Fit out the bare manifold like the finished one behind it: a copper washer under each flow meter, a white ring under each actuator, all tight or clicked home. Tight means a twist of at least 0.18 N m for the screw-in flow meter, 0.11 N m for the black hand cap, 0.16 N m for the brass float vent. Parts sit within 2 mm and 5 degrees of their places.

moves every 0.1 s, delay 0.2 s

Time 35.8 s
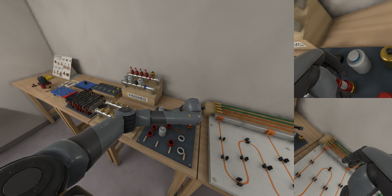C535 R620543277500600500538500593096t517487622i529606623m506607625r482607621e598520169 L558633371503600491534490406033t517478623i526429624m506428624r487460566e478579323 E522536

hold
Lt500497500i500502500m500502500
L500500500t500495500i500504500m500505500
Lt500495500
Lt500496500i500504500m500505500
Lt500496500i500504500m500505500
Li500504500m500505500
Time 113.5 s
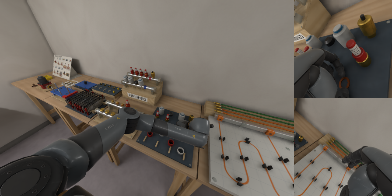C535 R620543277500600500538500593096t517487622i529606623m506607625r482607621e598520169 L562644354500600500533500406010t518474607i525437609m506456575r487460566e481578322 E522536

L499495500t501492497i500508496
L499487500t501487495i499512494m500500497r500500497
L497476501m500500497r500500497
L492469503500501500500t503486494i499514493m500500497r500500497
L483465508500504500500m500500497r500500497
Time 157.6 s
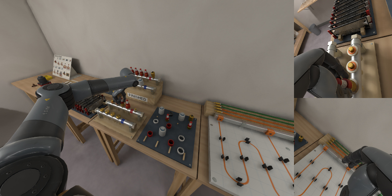C535 R620543277500600500538500593096t517487622i529606623m506607625r482607621e598521169 L454611398520598500598480501018t517471624i525436625m506437625r487460566e421551323 E522536

L500500502500554499500r500500497
L500500502500554499500t501480494r500500497
L500501502500554499500m500509496r500500497
L501501502500553499500
L501501501500553499500r500499497
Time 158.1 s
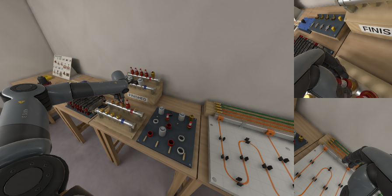C535 R620543277500600500538500593096t517487622i529606623m506607625r482607621e598521169 L454611398510598482550480416017t517470624i525437624m506436624r487460561e407547314 E522536

L502500500500554499500e494494493
L502500500500552499500
L502500500499552499500r500499499
L502500500499551499500
L502501501500550499500
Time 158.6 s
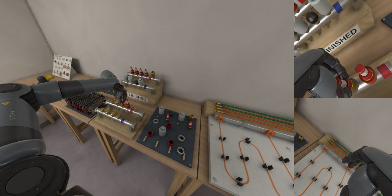C535 R620542277500600500538500593096t517487622i529606623m506607625r482607621e598521169 L455611398490598483456480413017t516470624i525436624m506436624r487459558e403544309 E522536

L501500501500542500500
L501500501500531500500
L501500501499518500500
hold
L501500502
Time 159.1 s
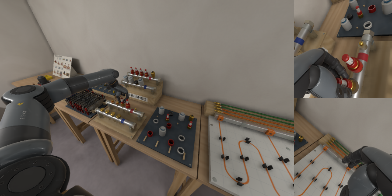C535 R620542277500600500538500593096t517487622i529606623m506607625r482607621e598521169 L455611398481598494408481467016t517470624i525437624m506438624r487458557e408548314 E522536

L501500502500500500500
hold
L500501501
hold
hold
Li499509497m500506498r500499499
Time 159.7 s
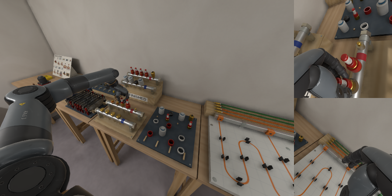C535 R620542277500600500538500593096t517487622i529606623m506607625r482607621e598521169 L455611398482598495407481470016t517470624i525437624m506438624r487458557e408549315 E522536

Lt502481494
Lt501491498i500504499m500503499
L502500502499498501500t500501500i500499500m500500499r500501501
L502500502499490501500m500499500
L501500502500478500500t500501500i500498500m500498500
L500500501500466500500t500500499i500497500m500497500
L499500499500456501500t500501499i500496500m500496500
L499500499500451501500t500502499i500498500
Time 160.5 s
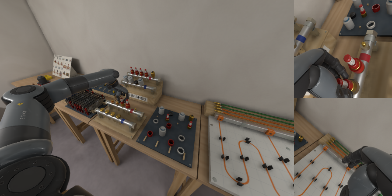C535 R620542277500600500538500593096t517487622i529606623m506607625r482607621e598520169 L455611399482598491413480455021t517473624i525435624m506437623r487458557e407548313 E522536

L499500500501450500500
L498500501501449500500t500502500m500498501r500501503
L498501501500449500500r500501505e504498504
L498500501500450500500t501500500i500499500r500501505
L499500500500449500500r500501506
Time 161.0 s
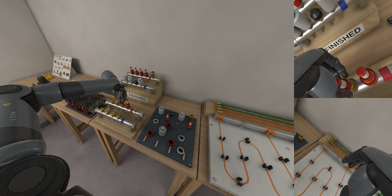C535 R620542277500600500538500593096t517487622i529606623m506607625r482607621e598521169 L454611398496598480481480404026t516475623i525432624m506433624r487458558e402545309 E522536

L499500499500449500500t500499500m500499500
L499499499500449500500r500500503
L499500499500450501500
L499500498500450501500e523504517
L500500498499457500500
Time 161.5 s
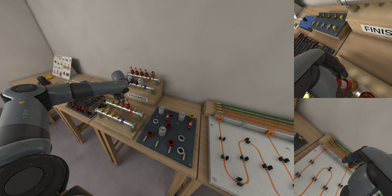C535 R620542277500600500538500593096t517487622i529606623m506607625r482607621e598520169 L454611398514598486568480430027t517475623i526431624m506432624r487460566e408547315 E522536

L501499499499468500500
L501500499499481500500
L500500499500493500500
hold
hold
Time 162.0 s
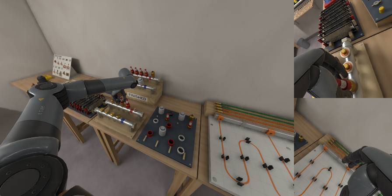C535 R620542277500600500538500593096t517487622i529606623m506607625r482607621e598521169 L454610398520598498597480489027t517475623i526431624m506431624r487460566e417549321 E522536

hold
L500500501t500495500i500504500m500504500
hold
L500500501i500504500m500504500
Lt500501500i500504500m500505500
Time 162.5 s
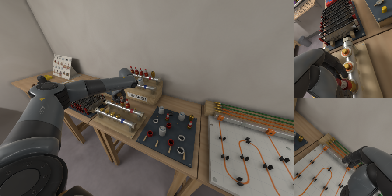C535 R620542277500600500538500593096t517487622i529606623m506607625r482607621e598521169 L454610398520598498597480490023t517473623i525433625m506433624r487460566e418549321 E522536

L499500500i500504500
L499500500500502500500i500505500m500499500
L500500501500514500500t501498500i500501500m500501500
L501500501500529500500t502484496i500506498m500507497r500500499
L502500501500543500500t503472491i499511496m500513495r500500497
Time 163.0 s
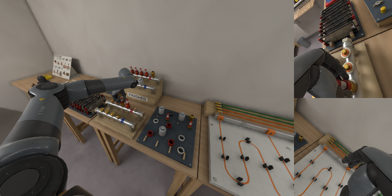C535 R620542277500600500538500593096t517487622i529606623m506607625r482607621e598520169 L454610399520598497597480486020t516474624i525438625m506437625r487460566e418549321 E522536

L502500501500552500500t502476492i499510496m500512495
L502500501500556499500t502474490i499511496m500514494r500500497e477489481
L501501500500555499500t502471488i499512495m500516492r500500497
L501500500500544499500t503467486i499514494m500518491
L500500500500531499500t503464484i499516494m500519491r500500497
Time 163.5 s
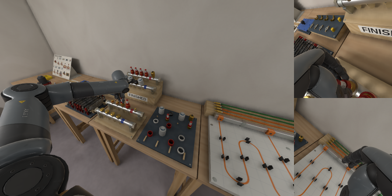C535 R620542277500600500538500593096t517487622i529606623m506607625r482607621e598521169 L455611399509598483549480415016t517471623i525440624m506437625r487460563e408547314 E522536

L500500500499522499500m500520490
L500500500499517499500r500499497
L500500500499515499500
L500500500499515500500
L500500500499515500500r500499498
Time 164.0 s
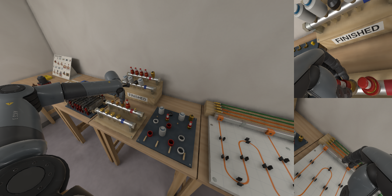C535 R620542277500600500538500593096t517487622i529606623m506607625r482607621e598521169 L455611398500598481501481402016t517471623i525440624m506437625r487459559e403545310 E522536

L500500499499515499500
L500500499499515499500
L500500499499515500500
L500500499499516500500
L501500499499516500500
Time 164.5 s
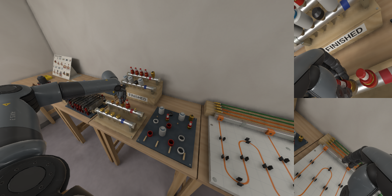C535 R620542277500600500538500593096t517487622i529606623m506607625r482607621e598520169 L455611398494598482473481406016t517470623i525440624m506437625r486458556e402545309 E522536

L501500499499516500500
L501500499499515499500
L501500499499511499500t501465484r500499500
L501500499499508500500
L500500500499506500500
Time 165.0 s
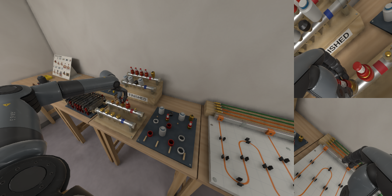C535 R620542277500600500538500593096t517487622i529606623m506607625r482607621e598521169 L455611398489598484448481417016t519470623i525439624m506437625r486458556e402545309 E522536

L500500500499505500500
L500500500499506500500t499465484m500518491e503498503
L500500500499506500500
L500500500499506500500
L500500500499506500500
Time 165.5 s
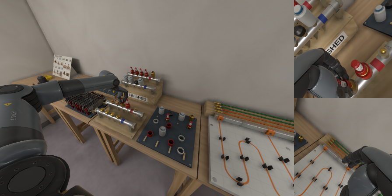C535 R620542277500600500538500593096t517487622i529606623m506607625r482607621e598521169 L455611398488598486439481423015t520470623i525439624m506438624r486457556e403545310 E522536

L500500500500500500500t497465484
hold
hold
hold
hold
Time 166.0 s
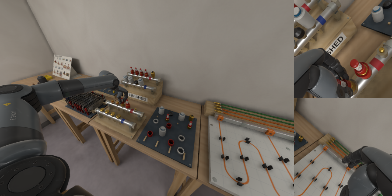C535 R620542277500600500538500593096t517487622i529606623m506607625r482607621e598521169 L455611398487598487438482424015t519470623i525440624m506438624r486457556e403545309 E522536

hold
L500500500499504500500t496465484
L500500500499507500500
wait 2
L500500500499502500500
hold
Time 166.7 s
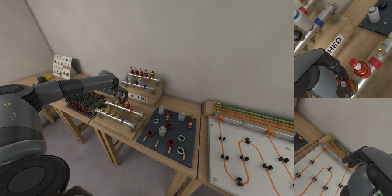C535 R620542277500600500538500593096t517487622i529606623m506607625r482607621e598520169 L455611398487598488434482427015t519470623i525439624m506438624r486457556e403545310 E522536

hold
Lt496473489i499512495m500513493
Lt498491497i500504498m500505498
L500500499t500501500i500499500m500499500
Lt500501500i500499500m500499500
Lt500502500i500499500m500498500
Lt500502500i500498500m500497500
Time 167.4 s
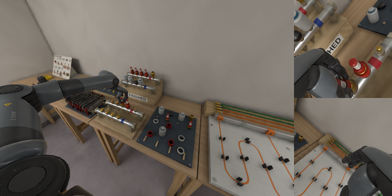C535 R620542277500600500538500593096t517487622i529606623m506607625r482607621e598520169 L455611398486598488433482428018t519472623i525438624m506438624r486457556e403545309 E522536

Lt499505500i501494500m500494500r500501502
L500500500t499505500i501493500m500492500r500501505
Lt499503500m500495500r500501505
L500499500t499501500r500501505
L500493500t499506500i501493500m500494500r500501505
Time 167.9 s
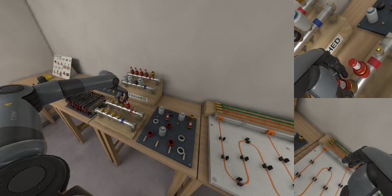C535 R620542277500600500538500593096t517487622i529606623m506607625r482607621e598520169 L455611398486598487432481429030t518477623i526431624m506430624r487458559e403545310 E522536

L500485499r500501504
L503477497500498500500r500501503
L507472494501497499500
L513472487502496498500
L520478480502494498500r500500501
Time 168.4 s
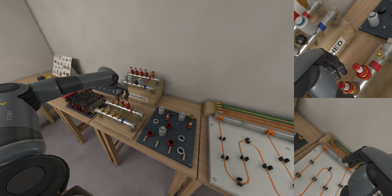C535 R620542277500600500538500593096t517487622i529606623m506607625r482607621e598520169 L456603397487598487434482427043t517483623i526424624m506423624r487460566e403544309 E522536

L528487472502493498500
L535496466502493498500
L538506463502494498500
L538512464502494498500
L536517464502493498500
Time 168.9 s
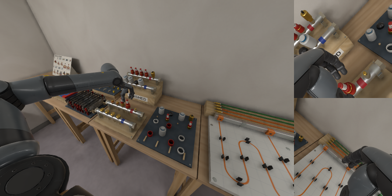C535 R620542277500600500538500593096t517487622i529606623m506607625r482607621e598520169 L471596383492599491442488420043t517483623i526423624m506423624r487460567e399539303 E522536

L536519465503493498500
L536523465503493498500e505509509
L535524465502493498500
L533524467502493498500
L531526470503493498500
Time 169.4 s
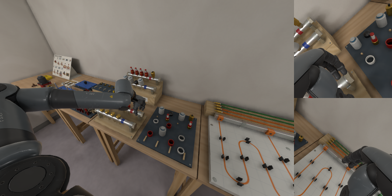C535 R620542277500600500538500593096t517487622i529606623m506607625r482607621e598520169 L491606363496600495452494412043t517483623i526423624m506423624r487460567e399541304 E522536

L526524475503494498500
L520520481503494498500
L513516486502495499500
L508512491
L504506496500499500500
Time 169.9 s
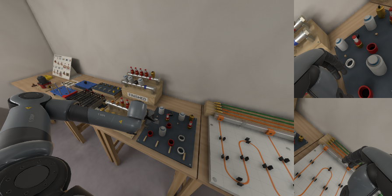C535 R620542277500600500538500593096t517487622i529606623m506607625r482607621e598520169 L505619349500600500463500407043t517483623i526423624m506423624r487460567e406554313 E522536

hold
hold
hold
hold
L499506501
L499512501
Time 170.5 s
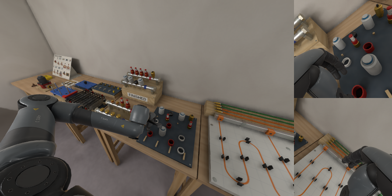C535 R620542277500600500538500593096t517487622i529606623m506607625r482607621e598521169 L507621348500600500465500406043t517483623i526423624m506423624r487460567e408557315 E522536

L499519500
L500523500
L500526500e503512501
L500525500e503510501
L500520500
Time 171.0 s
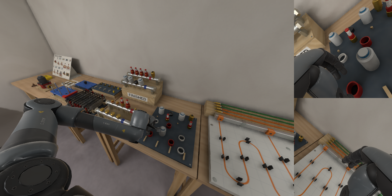C535 R620542277500600500538500593096t517487622i529606623m506607625r482607621e598521169 L507630348500600500465500406043t517483623i526423624m506423624r487460567e409562315 E522536

L500514500
L499507500
L499502500
hold
hold
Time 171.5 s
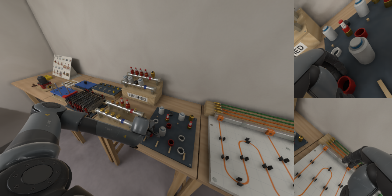C535 R620542277500600500538500593096t517487622i529606623m506607625r482607621e598521169 L507638348500600500465500406043t517483623i526423624m506423624r487460567e410566315 E522536

Lt500495500i500504500m500504500
hold
Li500504500m500504500
Lt500496500i500504500m500504500
Li500504500m500504500
Lt500497500i500504500m500504500
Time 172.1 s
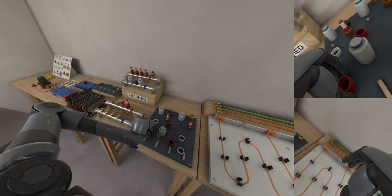C535 R620542277500600500538500593096t517487622i529606623m506607625r482607621e598521169 L507638348500600500465500406035t517479623i526428624m506427624r487460567e410566315 E522536

Lt500501500i500499500m500504500
Lm500504500
Lt500499500i500499500m500499500
Lt500494499i500503500m500500499r500500499
Lt500491499i500504500m500501500r500500497
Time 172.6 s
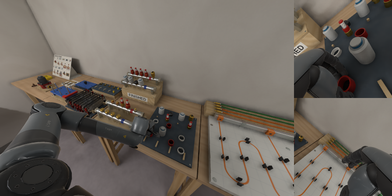C535 R620542277500600500538500593096t517487622i529606623m506607625r482607621e598521169 L507638348500600500465500406031t517479624i526429624m506433624r487460567e410566315 E522536

Lt500493499m500503500
L500499500t501493499i500504499m500504499r500500497
L500493501t501492498i500505499m500505498r500500497
L498486502t501491498r500500497
L493480506t501490498i499506499m500506499r500500497
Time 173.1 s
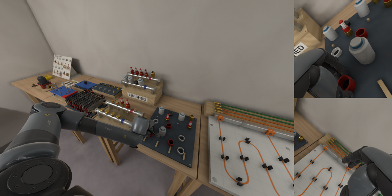C535 R620542277500600500538500593096t517487622i529606623m506607625r482607621e598520169 L506638348500600500465500406028t517476624i526430625m506432624r487460563e410566315 E522536

L487475512r500500497
L480471519500501500500t501489498
L475468524500502500500m500506498r500499497
L471467528500502500500i500506499
L469467530t501488497i499507498
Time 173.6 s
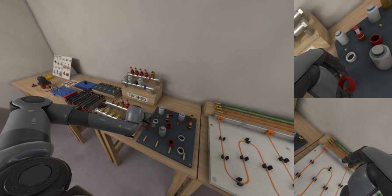C535 R620542277500600500538500593096t517487622i529606623m506607625r482607621e598521169 L499625355500600500464500407027t517475623i526431625m506433625r487460559e405557312 E522536

L468468531500501500500t501486497m500507497r500499499
L468469531500502500500
L467471532500502500500r500499499
L466472533m500506498
L465474533500501500500
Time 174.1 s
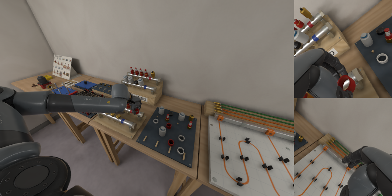C535 R620542277500600500538500593096t517487622i529606623m506607625r482607621e598521169 L482607372500600500461500408027t517476624i526431624m506434624r487458557e397542302 E522536

L465476534500502500500
L465480534
L467486532500502500500
L472496527
L479504520501501501500e503500504
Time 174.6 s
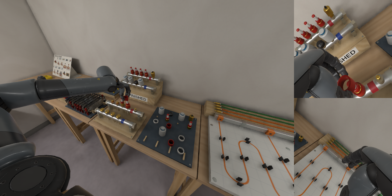C535 R620542277500600500538500593096t517487622i529606623m506607625r482607621e598521169 L463594390500600500458500409027t517476624i526431624m506433624r486457556e395537298 E522536

L487510512501501501500
L494511505
L498508501
L499503500500500500500
hold
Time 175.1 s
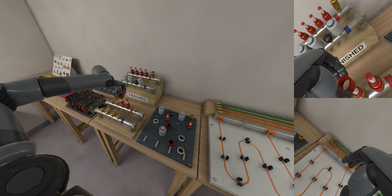C535 R620542277500600500538500593096t517487622i529606623m506607625r482607621e598521169 L454597398500600501456500410027t517476624i526431624m506433624r486457556e397538300 E522536

hold
L500504500t502483495i499508498m500507497
L500508499t503475493i499512497m500511496r500500501
L500512499t503474492i499513497
L499515499i499514497m500512496
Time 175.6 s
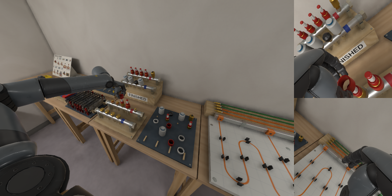C535 R620542277500600500538500593096t517487622i529606623m506607625r482607621e598521169 L454599398500600500456500410026t517475623i526431624m506433624r486457556e397538300 E522536

L499519499m500512495
L500522500
L500520500
L500518500
L500513500
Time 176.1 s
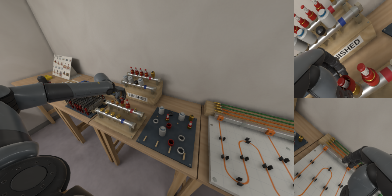C535 R620542277500600500538500593096t517487622i529606623m506607625r482607621e598521169 L454609398500600500456500410026t517475623i525431625m506434624r486457557e397541301 E522536

L499510499
hold
L500501500
hold
hold
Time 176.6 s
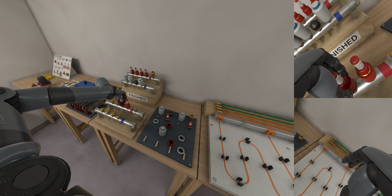C535 R620542277500600500538500593096t517487622i529606623m506607625r482607621e598521169 L454614398500600500456500410026t517475623i525431625m506434624r486457557e397543302 E522536

L501503500t504469489i499516495m500514495
L501507500t506456479i498524491m500521490
L500509500t506454477i498525490m500522489
L500510500t507453476i498526490m500523489
L500513499
L499517499498500500500
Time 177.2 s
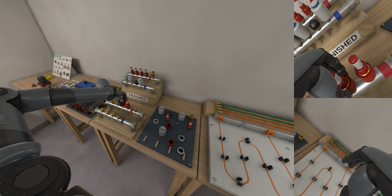C535 R620542277500600500538500593096t517487622i529606623m506607625r482607621e598521169 L454616399500600501456501410024t516474623i525432624m506435624r486457557e397543303 E522536

L499520500
L499522500
L499526499
L499529499
hold
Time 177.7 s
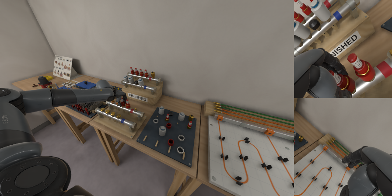C535 R620542277500600501538499593096t517487622i529606623m506607625r482607621e598521171 L454617400501600503456503410024t514474623i525433624m506435623r486457557e397544305 E522536

L499524498496501501500
L499517498
L500509498
L500503499
L500499498
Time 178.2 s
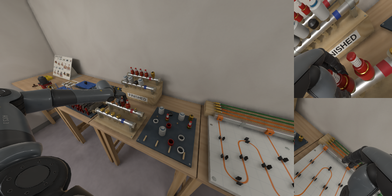C535 R620542277500600501538500593096t517487622i529606623m506607625r482607621e598521170 L454617399500600502456502410023t513474623i525433624m506436623r486457557e397545304 E522536

L500499498
L501499498
hold
L500499498
Lt507462485i498519494m500516493
L500499499t502486497i499507499m500506498
R500500499 L500500500t500501500i500499500m500499500
Lt500501500
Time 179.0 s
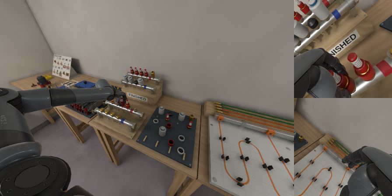C536 R620542277500600500538500593096t517487622i529606623m506607625r482607621e598520169 L454617398500600500456500410023t513474623i525433624m506436623r486457557e397544302 E522536

Lt500501500i500498500m500498500
L501500500t500501500i500498500m500498500
Lt501506499i500495500m500494500r500501501
Lt503508500i501492500m500490501r500501505
Lt503505500i500495500m500492501r500502506
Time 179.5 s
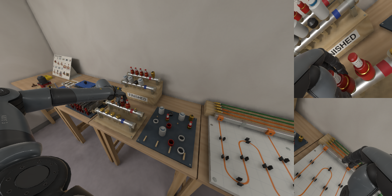C535 R620542277500600500538500593096t517487622i529606623m506607625r482607621e598520169 L454617398500600500456500410029t513477624i526430625m506434623r486457557e397544303 E522536

L500499500t503497500i500503500m500499501r500501508
L500494500t502486498i499507499m500506499r500501505
L500487500t501496500i500501500m500502500r500500503
L501478500t501494500i500502500m500503500
L503470500500499500500t502480495i499509498m500508497r500500498
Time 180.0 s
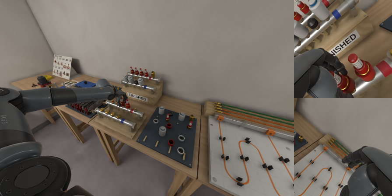C535 R620542277500600500538500593096t517487622i529606623m506607625r482607621e598520169 L454616398500600499456500410035t516478623i526427624m506427624r487460566e397544303 E522536

L510469498500497500500t504467488i499518495m500516494r500500497
L518470496500496500500t500507501i500498501m500497501r500500501
L530472496500494500500t499514503e507496508
L540481493498492501500e511500514
L547491491498491501500t499508501e515504519
